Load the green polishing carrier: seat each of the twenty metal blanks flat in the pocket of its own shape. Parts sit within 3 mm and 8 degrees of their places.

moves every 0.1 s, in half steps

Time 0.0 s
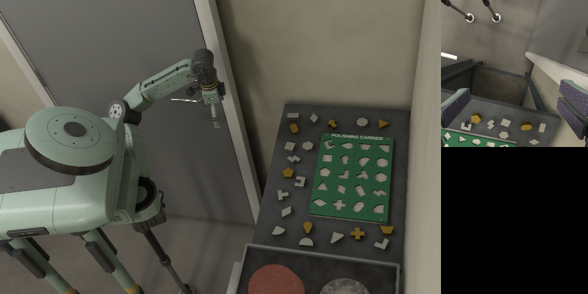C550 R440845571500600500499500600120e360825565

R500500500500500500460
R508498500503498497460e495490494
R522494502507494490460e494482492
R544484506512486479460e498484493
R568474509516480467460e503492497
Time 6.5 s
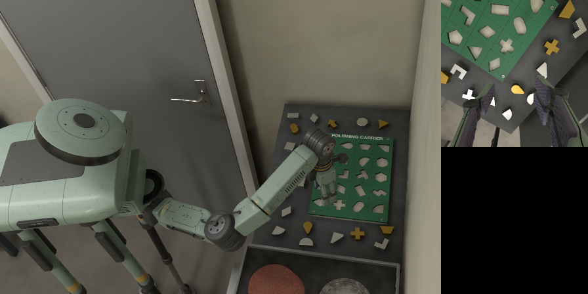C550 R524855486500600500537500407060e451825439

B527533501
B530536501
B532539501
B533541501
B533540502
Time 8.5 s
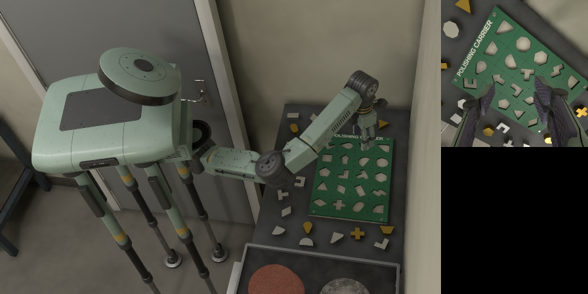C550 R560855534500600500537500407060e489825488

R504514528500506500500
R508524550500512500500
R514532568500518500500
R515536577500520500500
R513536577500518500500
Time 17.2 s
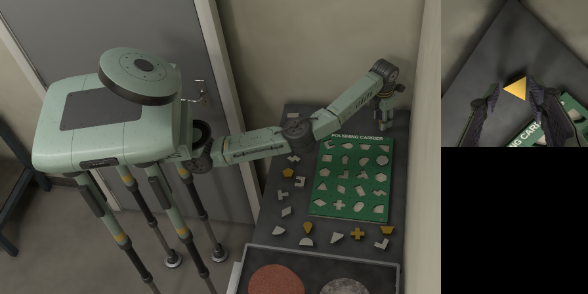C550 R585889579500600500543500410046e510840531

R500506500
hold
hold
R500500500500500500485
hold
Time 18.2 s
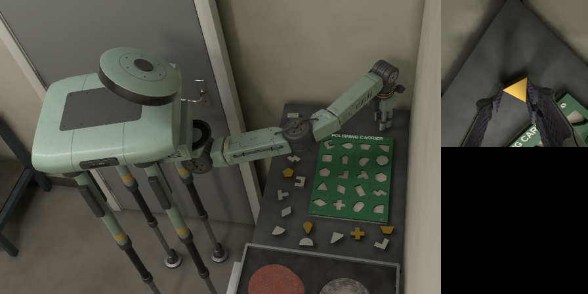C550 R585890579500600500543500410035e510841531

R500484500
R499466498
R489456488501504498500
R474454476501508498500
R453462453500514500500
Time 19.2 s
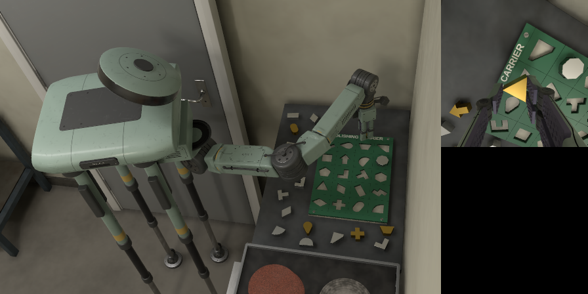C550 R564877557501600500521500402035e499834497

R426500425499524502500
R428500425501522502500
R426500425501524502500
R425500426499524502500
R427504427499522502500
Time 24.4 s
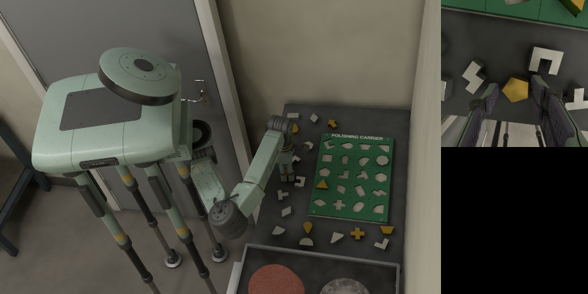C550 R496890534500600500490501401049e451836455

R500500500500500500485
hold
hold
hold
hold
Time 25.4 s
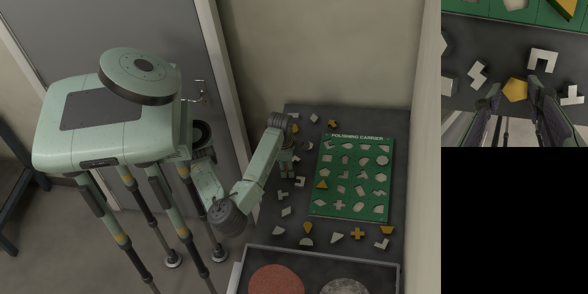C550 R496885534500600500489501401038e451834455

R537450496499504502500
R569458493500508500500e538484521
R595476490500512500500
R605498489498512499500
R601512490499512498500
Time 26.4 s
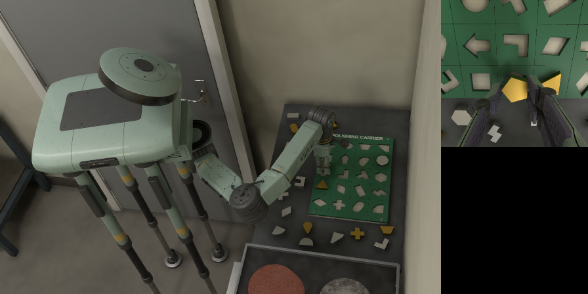C550 R528882531500600500476500403038e468832464

hold
hold
R498508499
R496516501501502498500
R498518501
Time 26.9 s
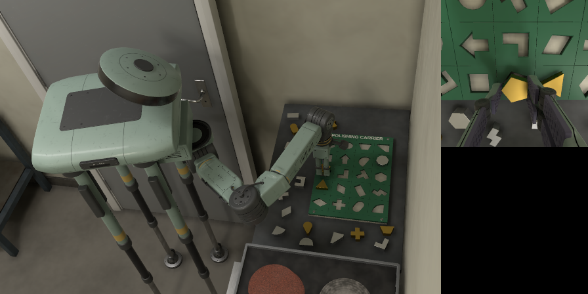C550 R528885531501600500475500403038e467833464

R500516500
R500512500
R500508500
R500506500
R500506500500500500510
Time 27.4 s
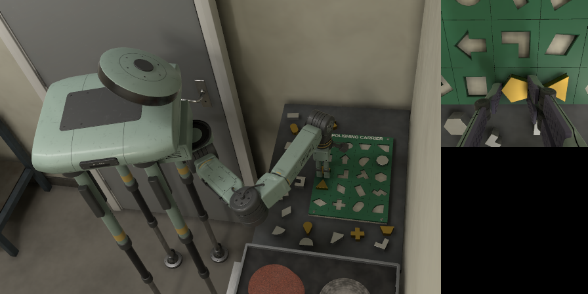C550 R528888531501600500475501403039e467834463

R500502500500500500508
hold
hold
R500498500
R500484500
R498470501500500500496
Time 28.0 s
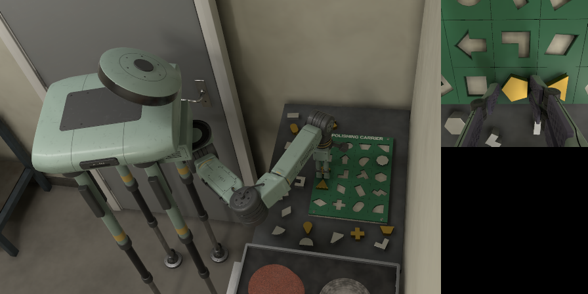C550 R528887531501600500475501403046e467834464

R491464510
R481464522499502502500
R467470541499506502500
R452478557500508500500
R446488564500508500500e513484514
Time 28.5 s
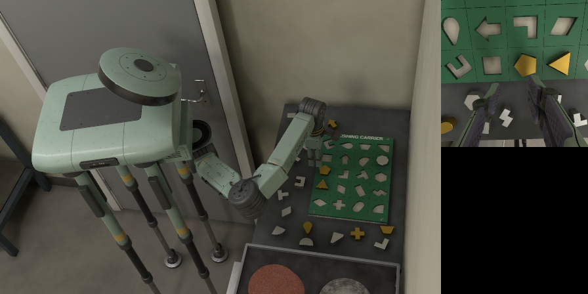C550 R521878539501600500472500404042e468827466

R446496564500508500500
R446504566502510501500
R446512566501510502500
R446520564501508502500e541516524
R452528559500508500500e545526523
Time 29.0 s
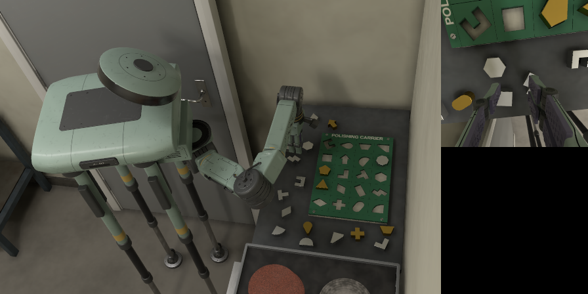C550 R505880557500600500464500407042e474825472

R464528546500506500500
R475522528501504502500
R487514515
hold
R500500500
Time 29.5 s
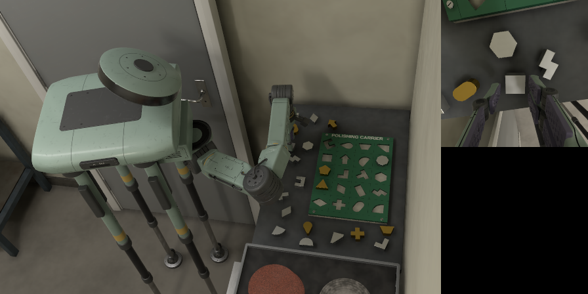C550 R499885564500600500460500408042e479826476

hold
R500502500
R501510498
R501518498500498500500
R501520498
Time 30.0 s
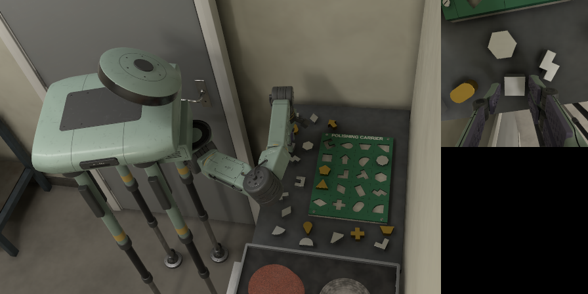C550 R499887563500600500461500408042e479827475

R500516500
R500510500
R500506500
hold
hold
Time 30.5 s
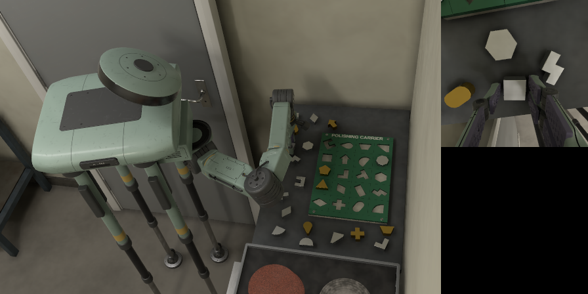C550 R499890563500600500461500408042e480828475

R500500500500500500486
hold
hold
hold
hold
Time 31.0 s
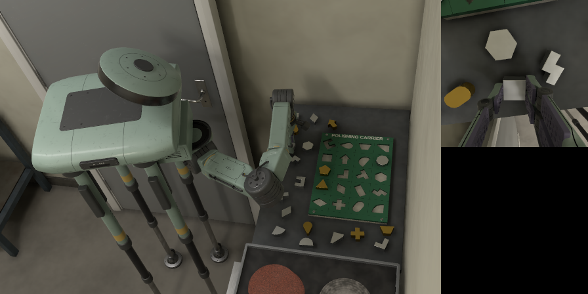C550 R499890563500600500461500408032e480828475

hold
R500498500500500500494
R500484500
R502468499
R512456493500498500500
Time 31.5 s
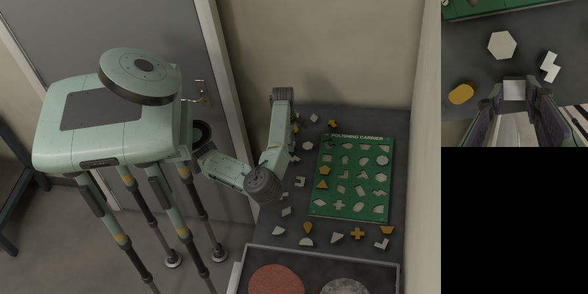C550 R500886563500600500461500408032e479827475

R527456485500496500500
R550462471500494500500
R569474462500490500500
R577488458500490500500e502520492
R577498456499490498500e506524493
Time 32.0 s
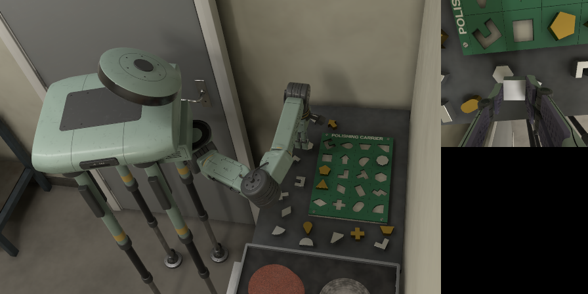C550 R514878556499600501468501405032e478828473

R577510456499488498500
R574518459499488498500
R557522469498492499500
R537520480498496499500
R517512490499498498500
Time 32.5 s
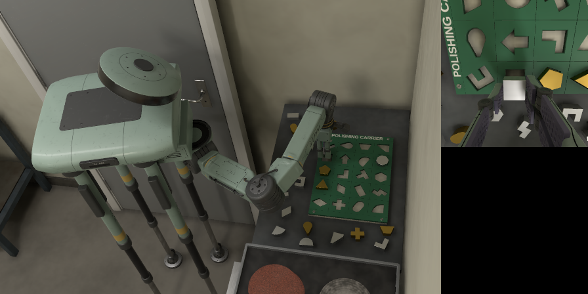C550 R531882546499600500476500403032e480834473

hold
hold
R500508500
R500518500501498498500
R500520500
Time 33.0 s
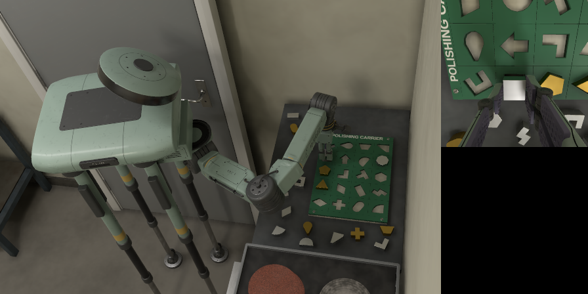C550 R532884546501600500476500403032e480835473

R500518500
R500512500
R500510500
R500508500
R500506500500500500510
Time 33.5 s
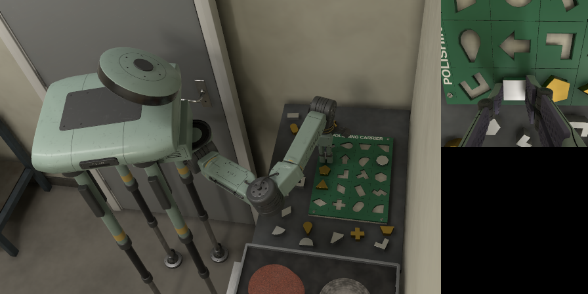C550 R532888546501600500477500403032e480836472

R500502500500500500508
hold
hold
R500496500
R500484500
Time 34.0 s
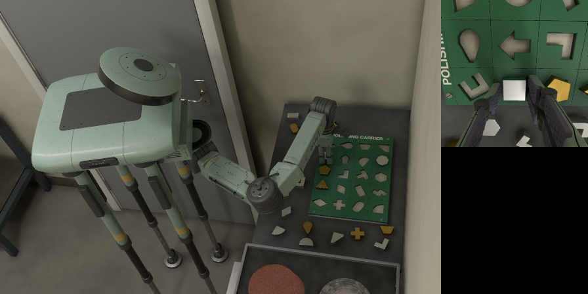C550 R532888546501600500477500403040e480836472

R499470502500500500492
R494464515
R485464531500498500500
R473470557500496500500
R465478579499494502500
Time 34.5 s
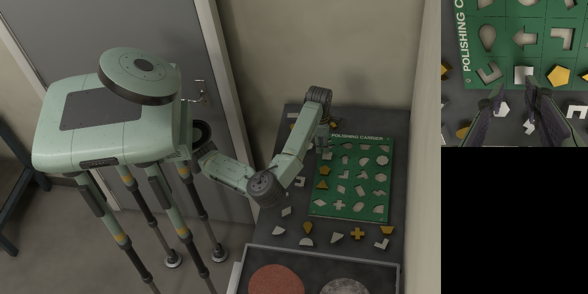C550 R528879553501600500478500402032e482831476

R460488588499494502500
R457496590500494500500
R458498588502494501500e539492553
R460500588502494501500
R460506588502494501500
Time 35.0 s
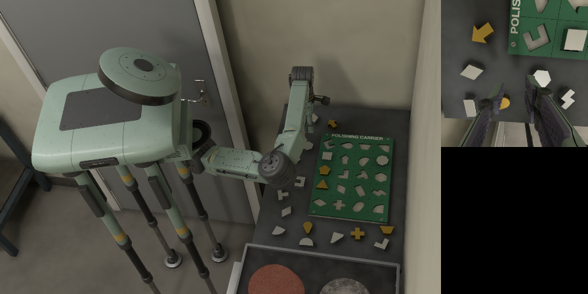C550 R517877577501600500484500401032e492826491

R458512588500494500500
R457522590500494500500
R460528586502496501500
R471528564502496501500
R481524543
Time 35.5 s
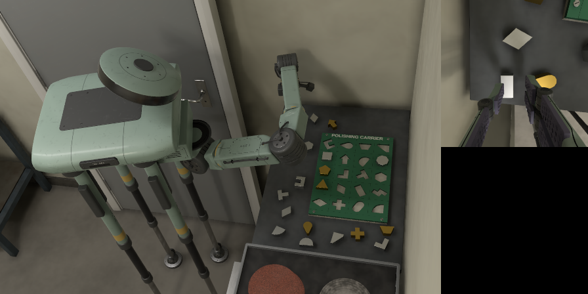C550 R506883599501600500489500401032e501824509

R493514519
hold
R500500500
hold
R500502500
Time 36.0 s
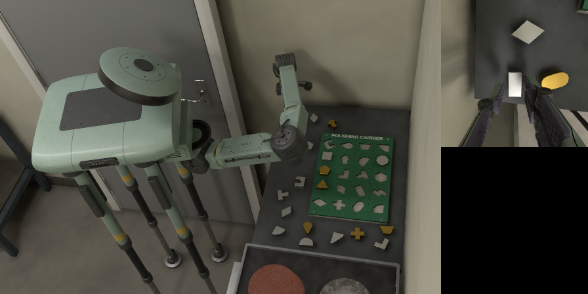C550 R505885602501600500489500401032e501825511

R501510498
R501518498
R501520498
R500516500
R500510500
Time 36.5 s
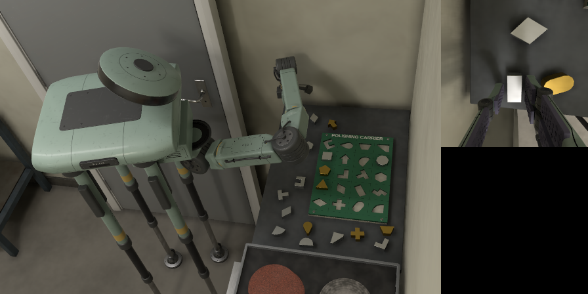C550 R505889601500600500489500401032e502827511

R500506500500500500485
R500504500
hold
hold
hold
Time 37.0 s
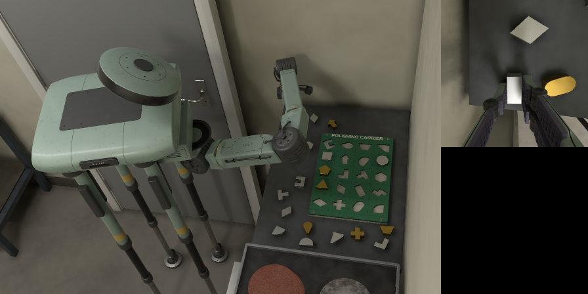C550 R505890601500600500489500401021e502827511

hold
R500496500500500500493
R500482500500500500504e500500500
R501468498
R506460485499492502500
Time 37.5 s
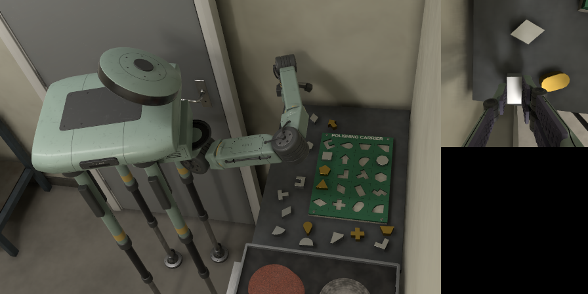C550 R505885601500600500490500401021e502826511

R515456469500482500500
R529462442500468500500
R542472420500454500500
R546484411500446500500
R546494413498448499500
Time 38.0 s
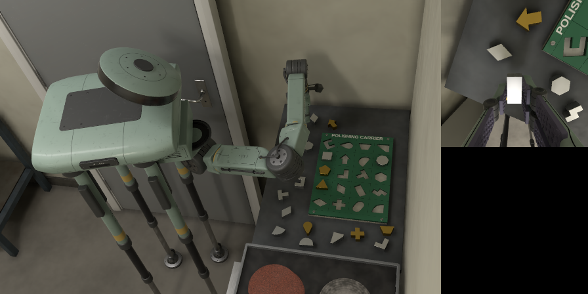C550 R515877582500600501527501404021e497829496

R546500413498448499500
R547502409498446499500e467520442
R544500411498446499500e463504450
R544498411498446499500e462504452
R545500415498448499500e462494460
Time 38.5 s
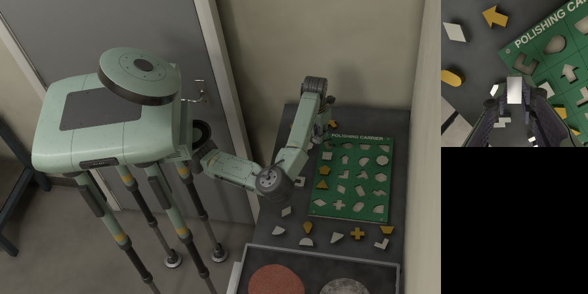C550 R528877558500600501571500429021e488834481

R546502413498448499500e463498462
R544500413500448500500e464496467
R546498413500446500500e467492472
R546498411499446498500e474502476
R546502411499446498500e478510477
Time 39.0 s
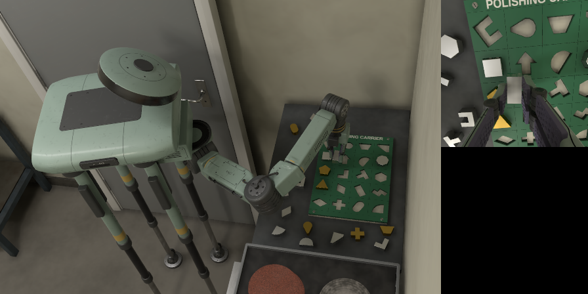C550 R541877534500600500596500472021e479834472

R546506411500446500500e478496483
R544508413498446499500e484494489
R544512413499446498500
R543518415498448499500
R535518435500462500500
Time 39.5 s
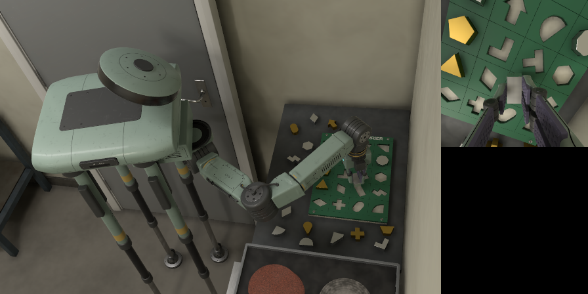C550 R553881511499600501598500520021e475837468

R522516461498476499500
R509508482499488498500
hold
R500500500500498500500
hold
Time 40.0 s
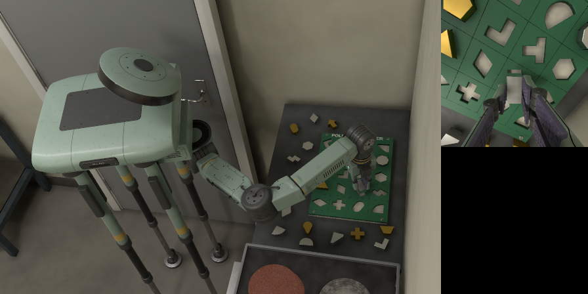C550 R555883507500600500596500528021e475838468

hold
R499510502
R500518500
R502520501500498500500
R500516500
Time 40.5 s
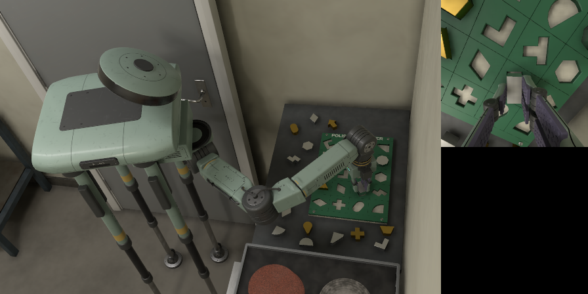C550 R555886507500600500596500529021e475840468

R500514500
R500510500
R500508500
R500504500500500500510
R500502500500500500508
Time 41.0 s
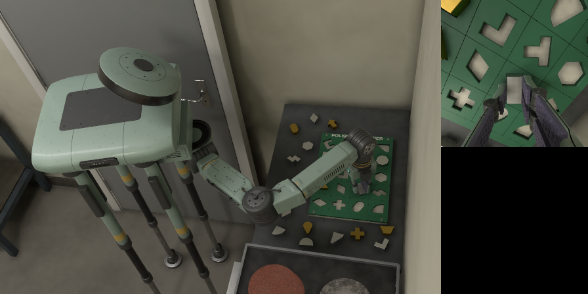C550 R555888507500600500596500529023e475841467

hold
hold
R500496500
R500484500
R498470501500500500521
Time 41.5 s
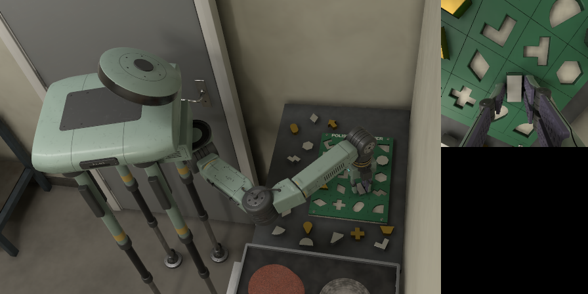C550 R555886507500600500596500529029e475841467

R484464504500492500500
R468462510500480500500
R441468518500464500500e457464481
R416478526500452500500e446462476
R406488531500446500500
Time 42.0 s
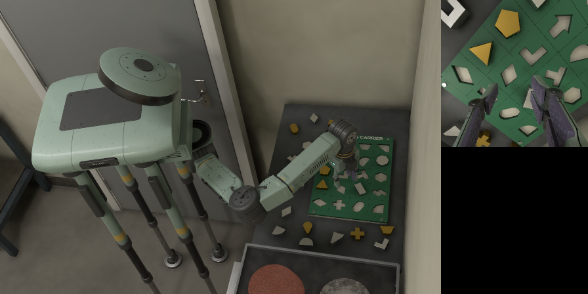C550 R540878512501600500583499556050e467833464

R406496531501446502500
R404506530501444502500
R404512529499444502500e448502477
R406520529499444502500e445490480
R408526530501446502500e450504479
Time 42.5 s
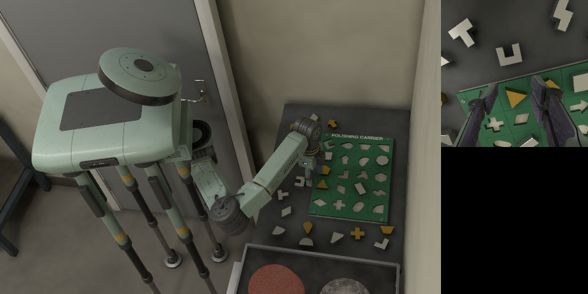C550 R514881519501600499543500590050e453833456

R429528523501460502500
R456526514501474502500
R479516508
hold
hold
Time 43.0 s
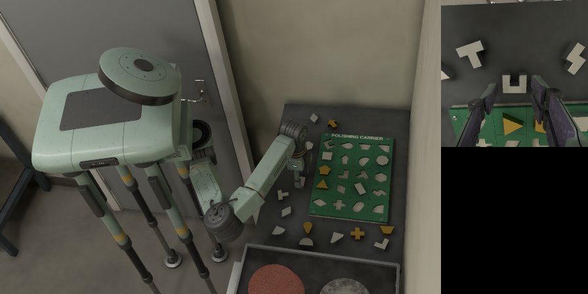C550 R506885522500600500528500596050e448837454

R500500500
R500502500
R500510500
R502518501
R502520501
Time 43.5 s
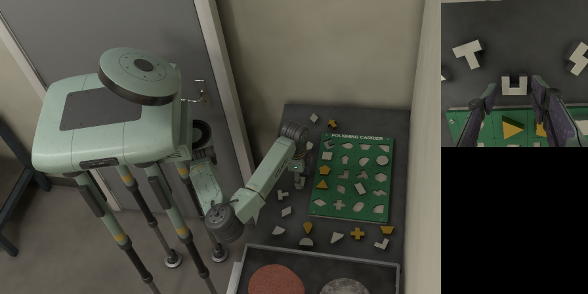C550 R506888522500600500528500596050e448838454

R500518500
R500512500
R500506500500500500485
hold
hold
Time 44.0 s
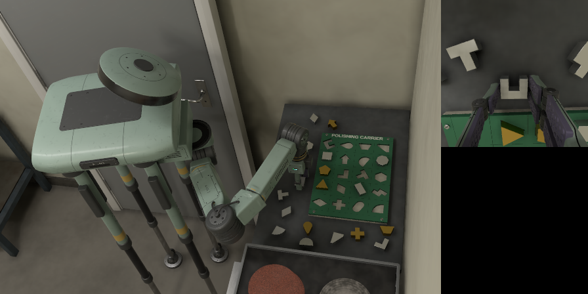C550 R506890522500600500528500596040e448839453

hold
R501500498500500500493
hold
R500498500
R500484500
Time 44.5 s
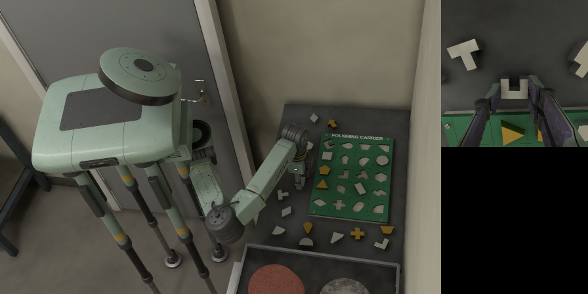C550 R506889522500600500528500596039e448839453

R499468502
R505458506500510500500
R509456513500524500500
R518462524500544500500
R524472532500562500500
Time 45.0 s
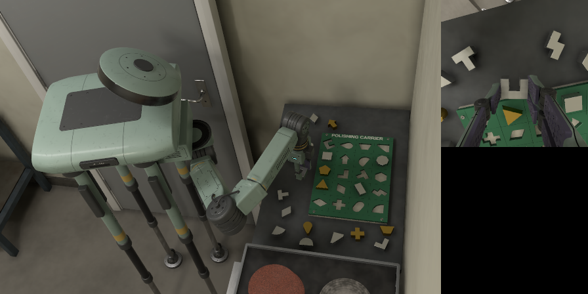C550 R509879526500600500551500586039e451831456

R527486535500568500500
R527494535500568500500
R529498537501570498500e539484524
R527500537501568498500e542500520
R527500535500568500500e546510520
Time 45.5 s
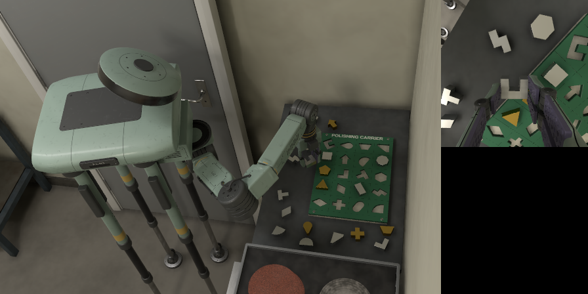C550 R516878536500600500593500538039e461824464

R527498535500570500500e541500522
R527500537501570498500e539500524
R527500537501568498500e539502524
R527500537500570500500e536496527
R527500535500570500500e538506526
